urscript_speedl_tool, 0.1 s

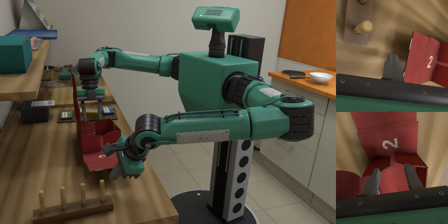R -296 456 1146, 9 97 -22, 93 -1 36, 49. L -140 479 751, -49 82 29, -34 -48 81, 0. Base. Camera 538, 1 34 94, 100 -4 0

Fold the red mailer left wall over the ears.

speedl(in_tool([-0.012, -0.002, 0.002, 0.00, 0.00, 0.00]), a=5) # right
rq_move(138) # right
speedl(in_tool([-0.003, 0.061, 0.058, -0.31, -0.01, -0.12]), a=5) # left
rq_move(255) # left
set_base([0.000, 0.000, 0.00])
